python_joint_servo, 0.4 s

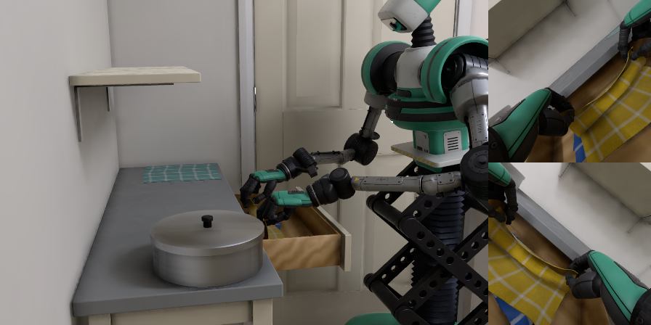R joints 14 19 -36 104 -19 -39 42, 548 -49 771, 48 11 -87, 85 20 49, 0, tips 19 57 116, 22 68 127, 4 61 126, -10 42 60, -22 41 54. L joints 21 49 -45 109 -14 -35 65, 542 161 773, 47 -10 -87, -85 20 -48, 0, tips 21 -57 116, 21 -68 127, 4 -60 126, -10 -40 66, -21 -39 60. Torso joints 234. Base. Camera 801 1386 1211, -16 -97 -21, -99 16 -2
right.servo_j([0.251, 0.339, -0.626, 1.811, -0.323, -0.688, 0.732])
right.gripper.move(0.000)
right.move_thumb(0.019, 0.057, 0.116)
right.move_index(0.022, 0.068, 0.127)
right.move_middle(0.004, 0.061, 0.126)
right.move_ring(-0.010, 0.042, 0.060)
right.move_little(-0.022, 0.041, 0.054)
left.servo_j([0.374, 0.849, -0.791, 1.908, -0.238, -0.607, 1.129])
left.gripper.move(0.000)
left.move_thumb(0.021, -0.057, 0.116)
left.move_index(0.021, -0.068, 0.127)
left.move_middle(0.004, -0.060, 0.126)
left.move_ring(-0.010, -0.040, 0.066)
left.move_little(-0.021, -0.039, 0.060)
torso.move(0.234)
base.move(0.000, 0.000, 0.000)

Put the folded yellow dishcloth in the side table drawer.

right.servo_j([0.265, 0.367, -0.651, 1.832, -0.281, -0.732, 0.727])
right.move_thumb(0.020, 0.065, 0.111)
right.move_index(0.021, 0.060, 0.126)
right.move_middle(0.004, 0.059, 0.125)
right.move_ring(-0.010, 0.042, 0.059)
right.move_little(-0.022, 0.041, 0.055)
left.servo_j([0.401, 0.876, -0.818, 1.926, -0.163, -0.630, 1.095])
left.move_thumb(0.023, -0.064, 0.111)
left.move_index(0.021, -0.059, 0.126)
left.move_middle(0.004, -0.060, 0.125)
left.move_ring(-0.010, -0.041, 0.066)
left.move_little(-0.022, -0.039, 0.060)
